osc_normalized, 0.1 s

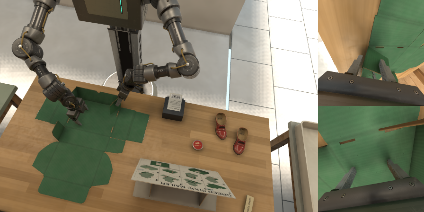R 555 -92 16, 1 14 -99, -100 6 0, 90. L 443 103 69, 29 -39 -87, 94 -5 34, 50. Base. Camera 1002 375 1144, -47 -3 -88, -16 99 5

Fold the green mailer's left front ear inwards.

[0.000, 0.000, 0.000, 0.000, 0.000, 0.000, -0.63, -0.011, -0.046, -0.004, 0.000, 0.000, 0.000, 0.44, 0.000, 0.000, 0.000]
